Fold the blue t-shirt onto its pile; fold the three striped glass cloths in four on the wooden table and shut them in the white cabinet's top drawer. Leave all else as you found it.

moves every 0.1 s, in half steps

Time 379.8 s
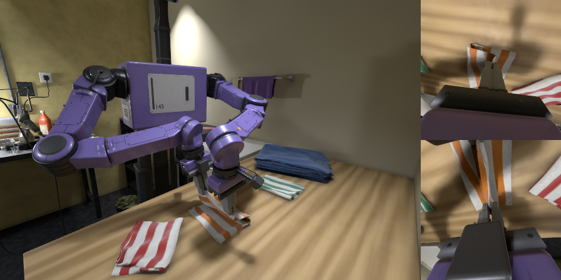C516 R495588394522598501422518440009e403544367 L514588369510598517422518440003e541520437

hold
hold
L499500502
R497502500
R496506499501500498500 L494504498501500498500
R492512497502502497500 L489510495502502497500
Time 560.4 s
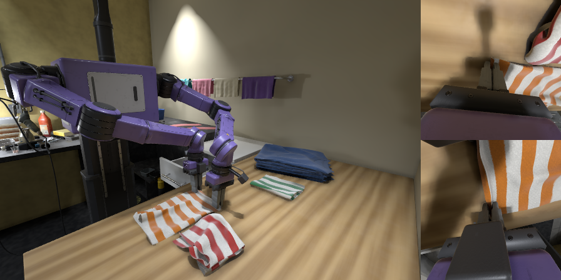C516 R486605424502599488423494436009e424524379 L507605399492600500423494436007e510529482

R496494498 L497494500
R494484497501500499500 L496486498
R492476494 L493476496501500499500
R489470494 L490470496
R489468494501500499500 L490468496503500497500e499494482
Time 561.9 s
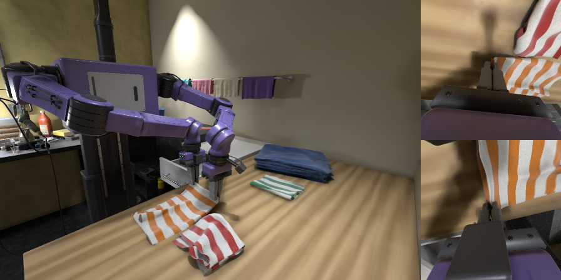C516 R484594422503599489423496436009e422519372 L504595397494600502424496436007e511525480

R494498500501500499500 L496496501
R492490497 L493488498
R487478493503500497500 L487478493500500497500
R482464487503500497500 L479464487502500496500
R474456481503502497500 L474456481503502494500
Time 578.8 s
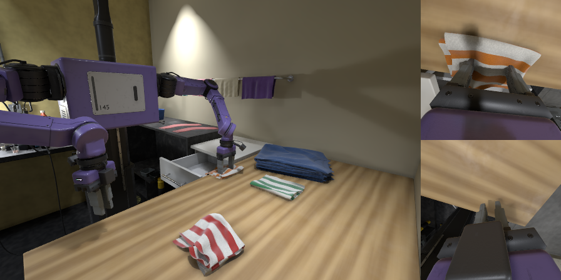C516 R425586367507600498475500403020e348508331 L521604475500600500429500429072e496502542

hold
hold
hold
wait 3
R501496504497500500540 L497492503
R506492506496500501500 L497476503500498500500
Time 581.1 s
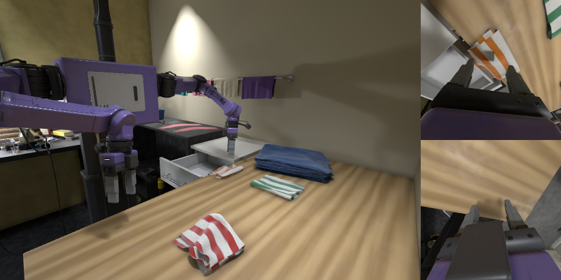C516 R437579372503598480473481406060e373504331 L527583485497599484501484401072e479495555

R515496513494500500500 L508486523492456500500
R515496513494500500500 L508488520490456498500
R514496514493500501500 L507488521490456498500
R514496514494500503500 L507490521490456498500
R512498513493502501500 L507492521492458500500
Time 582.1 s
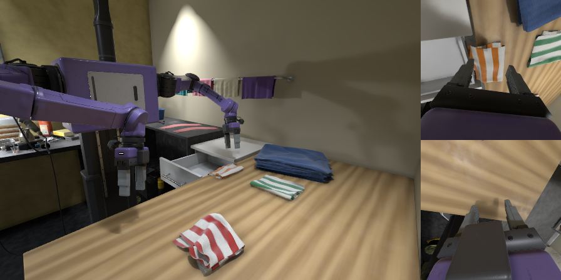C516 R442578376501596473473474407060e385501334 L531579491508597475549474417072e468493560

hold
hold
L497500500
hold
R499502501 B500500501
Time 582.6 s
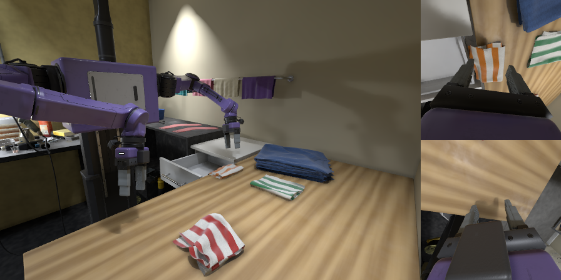C516 R442578376501596473473474407060e385501334 L531579491509597475549475417072e468492560

Re496514498 L499502499 B500500502
R500502503 B500500504
R501500504500498500500 B501500505
R504500504 L499502499500502500500 B501500506
L500502494 B501500506
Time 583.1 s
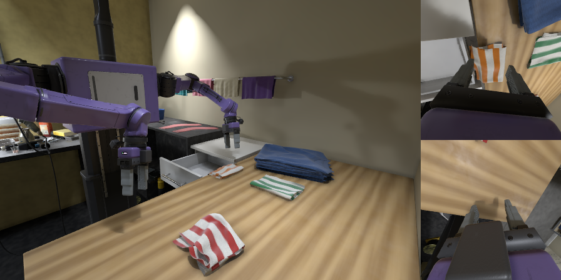C516 R444578377501596473475474407060e386502334 L530579493509597476550475417072e468492560

R503502503 L500500492 B500500507
L500500489499502499500 B501500508
R501502504499498499500 L499500487499504499500 B501500510
L501502486 B501500511
R503502506 L501502483500504500500 B501500511
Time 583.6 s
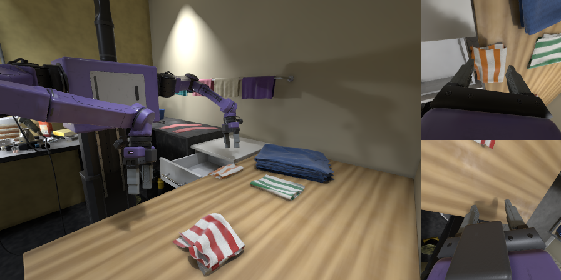C516 R448578379503596473479474406060e391502334 L530579494509596475551474418072e467493562

R501500504 L503502482500504500500 B501500512
R501500504 L501502480500506500500 B500500513
R501500504500498500500 L502502480500506500500 B500500515
R502500506 L500500479500506500500 B500500516
L502502477500506500500 B500500517
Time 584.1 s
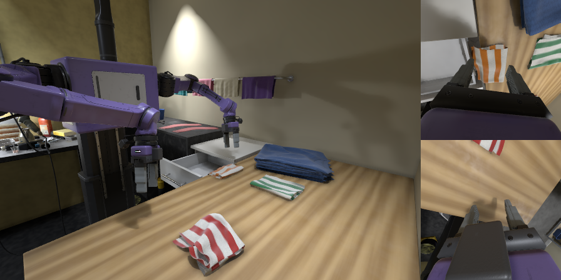C516 R452578381504596473484474405060e398502334 L529578494509597476551474418072e467494563

R505502506 L506504475500506500500 B500500517
L509506475498506501500 B501500518
R506502511500498500500 L510506474498506501500 B501500518
L511506472498508501500 B502500518
L510506470500510500500 B502500519
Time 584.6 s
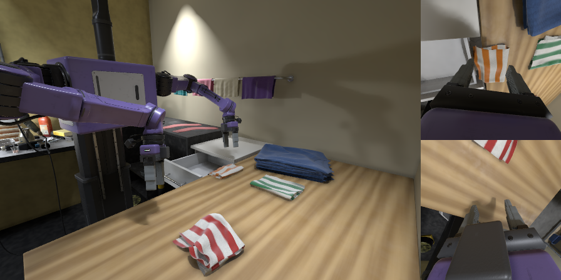C516 R458578385506596474491474404060e408502336 L529578496509597476552475419072e466495566

R503500508 L510504469500510500500 B503500520
R503500508 L508504465500510500500 B503500520
L508504461497508499500 B503500520
L509504459497510499500 B503500521
R502502503 L508504457500510500500 B503500522
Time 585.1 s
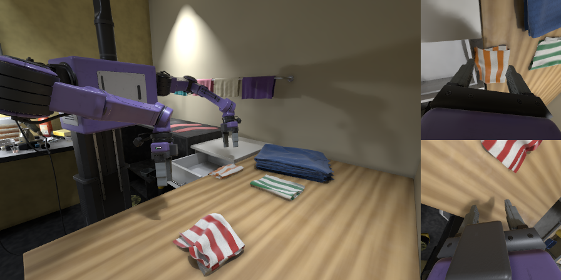C516 R464578391508596474498474403060e419502338 L529579497510596475552474419072e466497568

R502502503 L508502455500510500500 B503500522
L509502453500510500500 B503500523
R502502503 L510502453500510500500 B503500524
R501502502500498500500 L510502451500512500500 B502500525
R501502502 L510502450500510500500 B502500525
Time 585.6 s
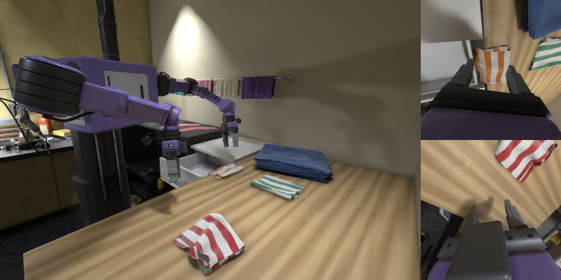C516 R471578397510596475506474404060e429502340 L529579498509597476553474419072e467500569

R501502502 L508502449500510500500 B502500525
L509500449500512500500 B503500526
L509502448500512500500 B503500526
R502502504 L510502448499512498500 B503500527
L510504446499512498500 B502500526
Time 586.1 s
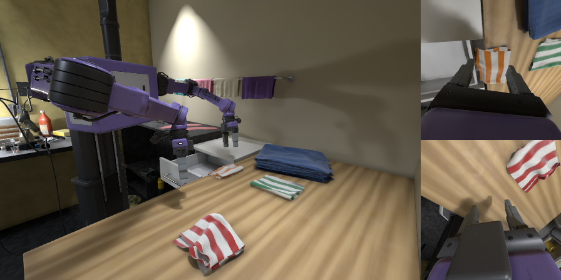C516 R478578404512596476515474405060e440503343 L529579498510597476553475419072e467502571

L509502447499512498500e546518469 B502500527
L508502448498512501500 B503500527
R497498510 L508502451498512501500 B503500528
L510502453498512501500 B503500528
L509502453499514498500 B502500528
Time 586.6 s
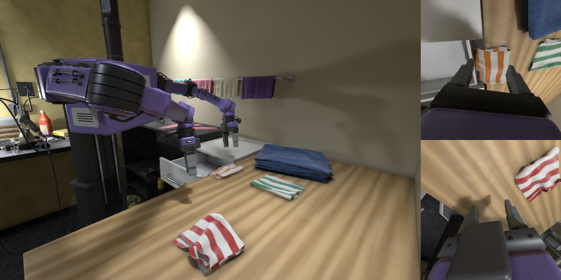C516 R484578411515596478524474406060e453502349 L529579498510597476554475420072e465504573

L507502450499514498500 B503500528
L508502446499514498500 B502500528
L512502441500512500500 B503500527
L513502440500512500500 B503500527
L512502440500512500500 B503500527
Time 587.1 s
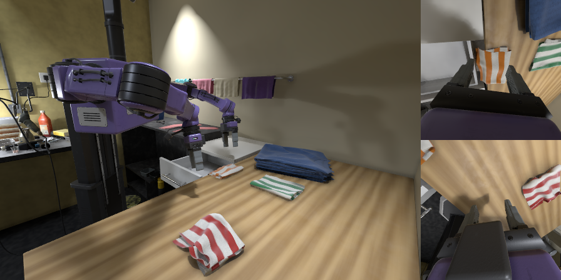C516 R488578419517596479532474409060e465502355 L529579499510597476554474419072e465506573

L512502443498514500500e558516453 B502500528
L509502446498514500500e555516454 B502500527
L506500447498514500500e558516451 B502500527
R497500506 L507502445500512498500 B502500526
L510502443500512498500 B502500526
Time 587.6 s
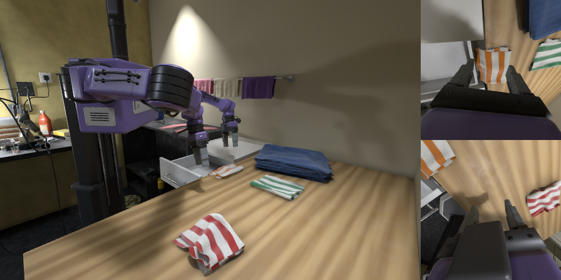C516 R493578429519596480542474413060e476502362 L529579499510597476553474419072e463508573

R498502500 L511502443500512500500 B502500526
L510500443500512500500 B503500527
L509500447500512500500 B503500527
L508502450498512498500 B503500526
L509502452498512500500e551512449 B503500526
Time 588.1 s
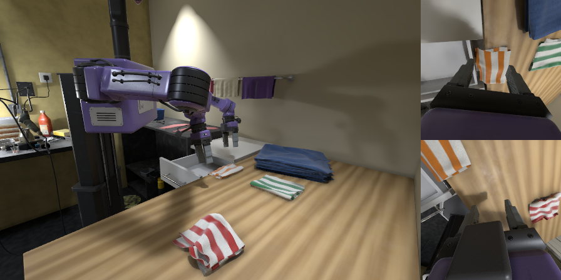C516 R496578437521596482549474417060e485502369 L529579498510597476553474419072e462509572

L508502448498512500500 B503500525
R498500500 L509502446500512500500 B503500524
L508502446500512500500 B502500523
L509502448500512498500 B502500523
R496502502 L507500452500512498500 B502500523
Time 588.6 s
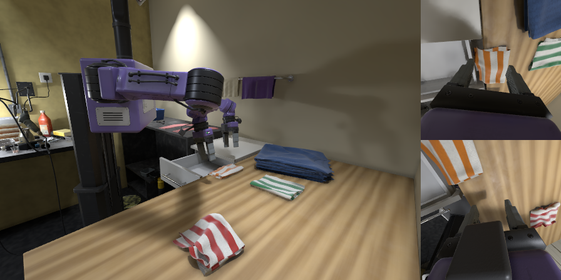C516 R498578444522596484555474421060e493502376 L529579497509597476553475419072e461511570

R496500502 L506500454500510498500e547510448 B502500522
L507500456500510500500 B502500522
R498500500500502500500 L505502454498510500500 B502500521
L506502454500510500500 B502500520
R498502500 L507502455500510500500 B502500519
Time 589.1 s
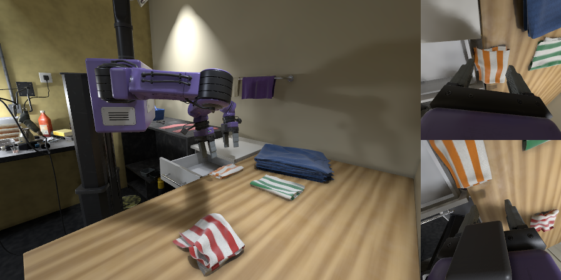C516 R500578452523596486561474425060e499502383 L529579497509597476553474419072e459512569

R496502499 L507502459500510500500 B502500518
L505502460500510500500 B502500518
R496502499 L505500462498508498500 B502500517
L505500464498508498500e536508454 B502500517
R498500500500502500500 L505500466498508498500e537510453 B501500515
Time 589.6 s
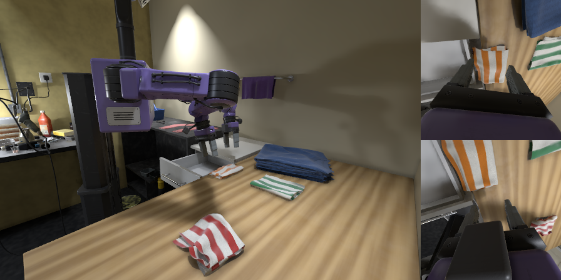C516 R500578457524596487565474429060e504502389 L530579496510596475552474419072e459512567

L504502466500508500500e535508453 B501500515
R498500500 L504500468500508500500e536506451 B501500514
R496500499 L502500467500506500500 B502500513
R496502499 L503502472500506500500 B501500511
R496502499500502500500 L503502474500506500500 B501500511
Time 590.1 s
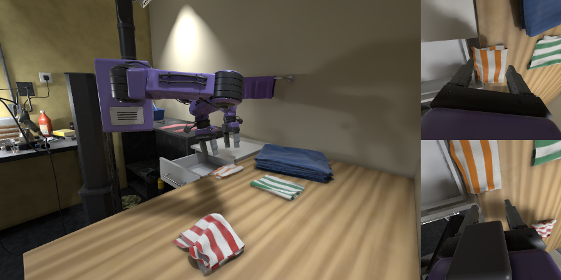C516 R501578461524596488568474431060e508502393 L530579495509597475552474418072e458513564

R496502499 L503502476500506500500 B501500510
R496500499 L500500479500506500500 B501500510
R498500499 L500502479 B501500508
R498500499 L501502482500504500500 B501500507
R496500499 L501500482501504498500 B501500506
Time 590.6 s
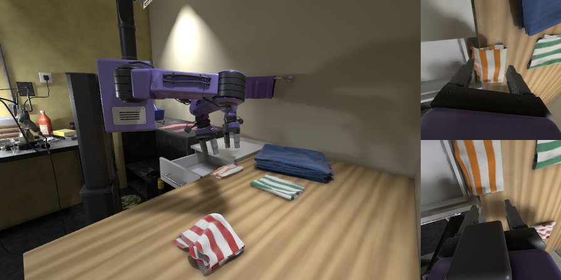C516 R501578464524596489569474433060e510501396 L531579494508597475551475418072e458513563

R497502497500502500500 L500500485501504498500 B500500506
L500500487 B500500505
R496500499 L499500491498504499500 B500500503
R496500499 L499500491 B500500502
R499500497 L498502493
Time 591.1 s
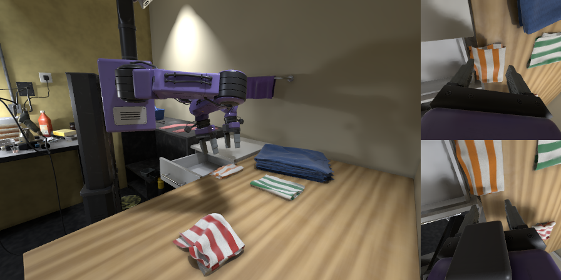C516 R501578464524596489570475433060e511501397 L531579493509596475550474417072e458513561

R499502497498502499500 L498502493
hold
R496502499 L499500497
L498500499500502500500
hold
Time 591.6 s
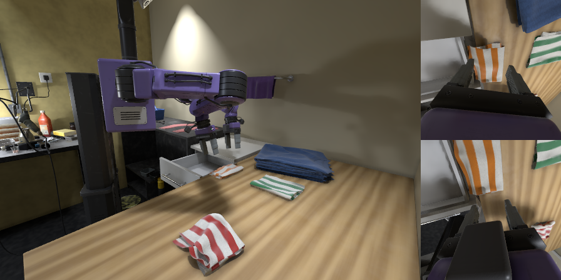C516 R501578463525596488569474432060e511501397 L531579491508596475549474417072e459513560

L496502501
R497500503
hold
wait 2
R494502504497500497500 L492506491502498501460
R491504510492500493500 L489512482506496502460
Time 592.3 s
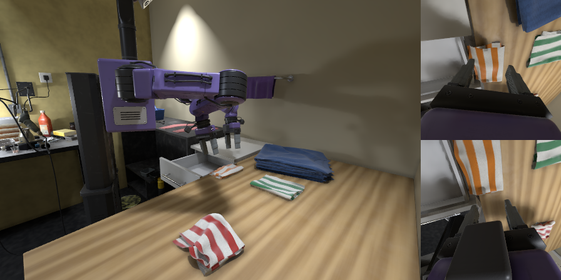C516 R501578463525596488569474432060e511501397 L531579491508596475549474417055e459513560

R487508519485502487500 L484522465511494504475
R485512527482502484500 L480530458515490507500
R481518532479502481500 L478540453516488507500
R481522534476502477500e492498584 L479546453516486507500
R479526533473502474500e484502596 L480550458516486507500
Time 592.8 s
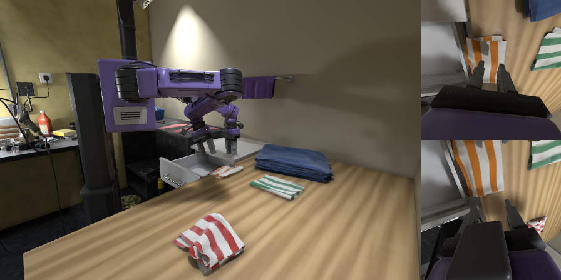C516 R499581468535590475564457436060e510498415 L528586482505599485556485418030e464513551

R480528536471504474500e472506605 L481552462516482507500
R479534537467504472500e460510609 L481554468518480508500
R481538538468504470500e450522608 L483556474517478506500
R482546534468502470500e446534596 L487558483513482504500e514532418
R486548531473502472500e447542577 L492558493510488501500e508536431
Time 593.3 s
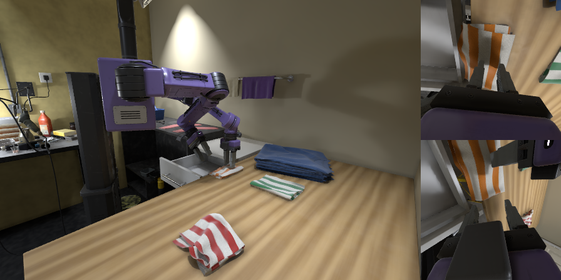C516 R496587474550575456552434446060e499501442 L525596475501600497566497425030e468515538

R488546523480502479500e461546548 L494550500
R492536518486500485500e479542520 L496536501
R494524511 L495522503500498500500
hold
R499506502498500499500
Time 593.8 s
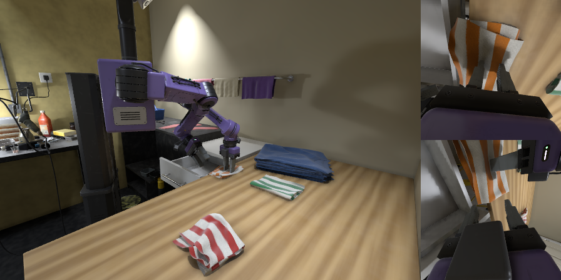C516 R494595478558562447543421455060e491509452 L525604475500600500570500428030e468520535

L497502501500500500497
L497504503500500500490
hold
L497504503500500500509
hold
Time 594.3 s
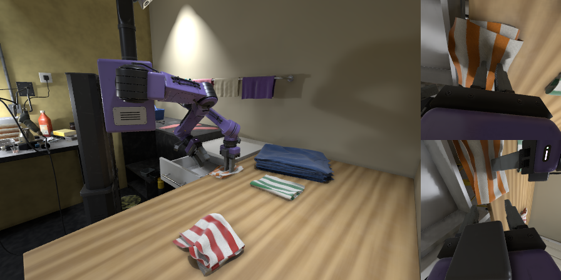C516 R494595478558561447542421456060e491509452 L525604475500600500570500428029e468520535

hold
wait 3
R499502504
hold
hold
hold
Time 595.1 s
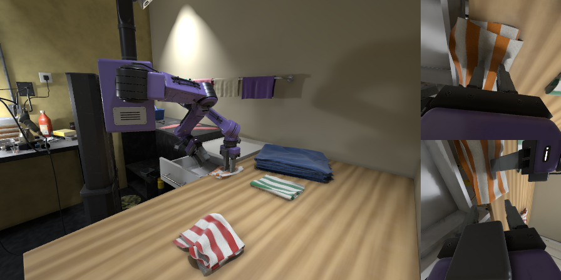C516 R494595478558561447542421456060e491509452 L525604475500600500570500428029e468520534

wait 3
L498504499
L501504496
L507502492
L510502489
L510502489
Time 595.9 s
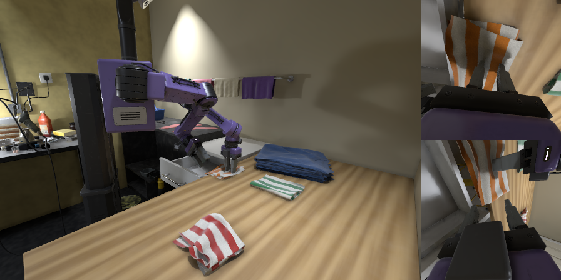C516 R494595479558561447542421456060e491509452 L526604473500600500570501428029e469520532

L507504492
hold
L498502499
hold
hold
hold
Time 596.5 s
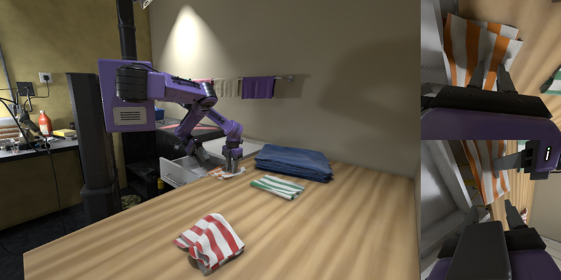C516 R494595479558561447542421456060e491509452 L528604472500600500570501428029e469520530

R499502502500500500512
hold
hold
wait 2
R501506496
R507512492
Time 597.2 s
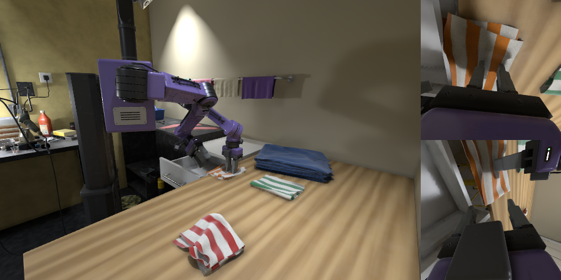C516 R494595478558561447543421456072e491509452 L527604472500600500570501428029e469520530

R516522484
R525532476
R530536472e535522450
R533538471e533528450
R531538470e534524446
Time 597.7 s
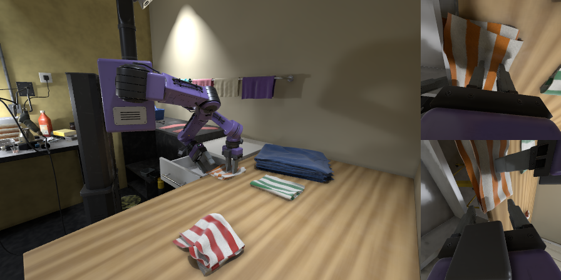C516 R500601473558561447543421456072e494513448 L528604472500600500570501428029e469520530

R531538470e528526452
R526534473
R521526480
R513518487
hold
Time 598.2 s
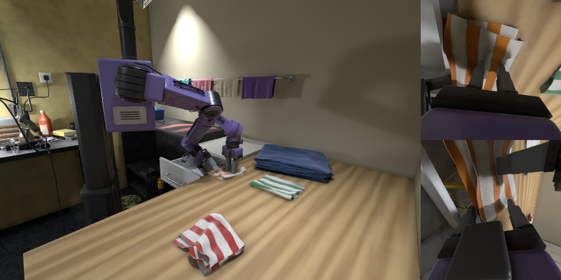C516 R505607468558561447543421456072e496517443 L528604472500600500570501428029e469520530

hold
hold
R497498501
R497494503
R496488505
R494484506
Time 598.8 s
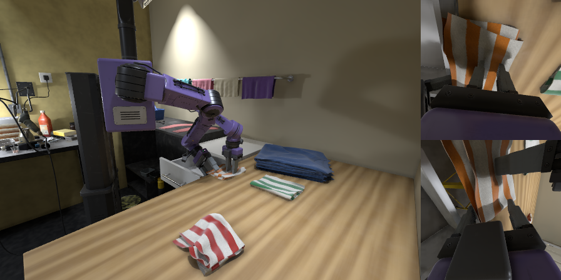C516 R505606468558561447543421456072e497517443 L528604472500600500570501428029e469520530

R491482508
R491482508
R491484508
R494488506
hold
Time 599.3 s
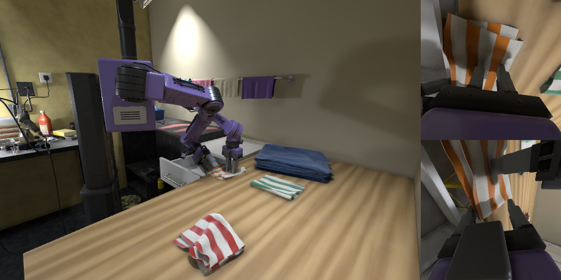C516 R504602469558561447543421456072e497513444 L528604472500600500570500428029e469520530

hold
hold
R497502501500500500468
hold
hold
